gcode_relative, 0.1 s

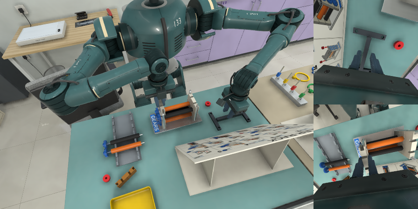R 315 -90 155, 0 0 -100, 7 100 0, 14. L 405 200 51, 0 1 -100, -100 7 0, 27. Base. Camera 689 -193 661, -59 14 -80, 32 95 -7

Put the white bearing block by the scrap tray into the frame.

T1 G91 G1 X0.0 Y0.0 Z0.0 A0.0 B0.0 C0.0 S7.8
